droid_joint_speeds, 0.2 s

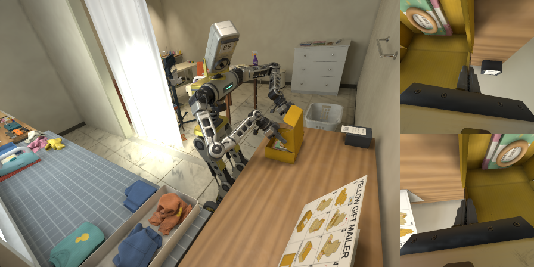R joints 40 32 -59 123 14 -83 53, 473 -77 147, 72 16 -67, -24 97 -3, 2. L joints 86 57 -109 128 24 -58 79, 473 170 148, 72 -16 -67, 25 97 4, 2. Torso joints 419. Base. Camera 677 -975 773, -56 64 -52, 80 58 -15

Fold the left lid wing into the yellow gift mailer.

[-0.39, -0.63, -0.40, -0.14, -1.72, -0.65, 1.06, 1.00, -0.74, -0.65, 0.19, 0.12, -1.21, -1.56, 1.51, 1.00, 0.000, 0.000, 0.000, 0.00]
